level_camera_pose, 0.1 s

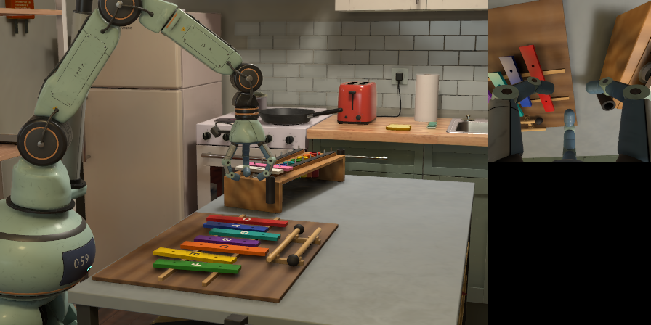R 8 373 1771, 1 100 -2, 83 0 56, 53, tips 0 -34 135, 30 17 136, -30 17 136. Base. Camera 483, 0 19 98, 100 1 0
R502593693501600498583500556053t500500500i500500500m500500500 B500500500

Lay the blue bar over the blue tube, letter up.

R500597683501600497573502568053t500501500m500499500
